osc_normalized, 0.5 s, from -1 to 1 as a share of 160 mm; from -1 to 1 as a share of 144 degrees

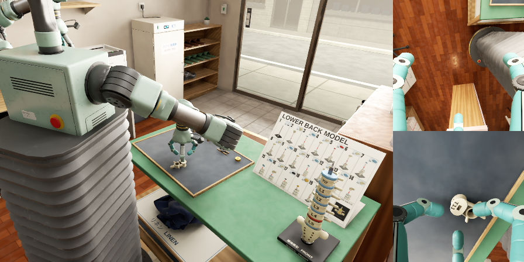R 366 -273 57, 0 0 -100, -77 64 0, 48, tips 0 -32 133, 28 15 133, -28 16 133. L 344 294 454, 0 0 -100, 0 -100 0, 142, tips 0 82 147, 71 -41 147, -71 -41 147. Base. Camera -592 -663 778, 82 28 -49, 34 -94 3

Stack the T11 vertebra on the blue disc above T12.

[-0.002, -0.003, -0.184, 0.000, 0.000, 0.000, 0.32, 0.000, 0.000, 0.000, 0.000, 0.000, 0.000, 0.000, 0.000, 0.000, 0.000, 0.000, 0.000, 0.000, 0.000, 0.000, -1.00, 0.000, 0.000, 0.000, 0.000, 0.000, 0.000, 0.000, 0.000, 0.000, 0.000, 0.000, 0.000]
